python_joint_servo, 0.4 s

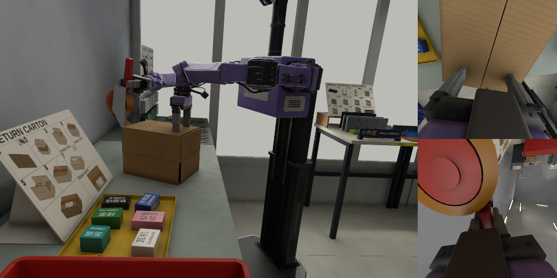R joints 76 53 99 95 21 -5 54, 680 -119 358, 71 70 0, -69 70 -16, 26. L joints 92 26 87 96 -55 -106 62, 488 46 206, 0 0 -100, -65 -76 0, 94. Torso joints 823. Base. Camera 820 1062 438, -39 -88 -25, -92 39 5
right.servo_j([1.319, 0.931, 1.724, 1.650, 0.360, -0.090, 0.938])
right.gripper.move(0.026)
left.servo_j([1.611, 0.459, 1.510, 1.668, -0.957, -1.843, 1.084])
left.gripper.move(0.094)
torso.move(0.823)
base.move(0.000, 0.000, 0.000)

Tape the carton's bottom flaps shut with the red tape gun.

right.servo_j([1.324, 0.923, 1.718, 1.634, 0.360, -0.099, 0.941])
right.gripper.move(0.016)
left.servo_j([1.598, 0.455, 1.504, 1.658, -0.973, -1.833, 1.081])
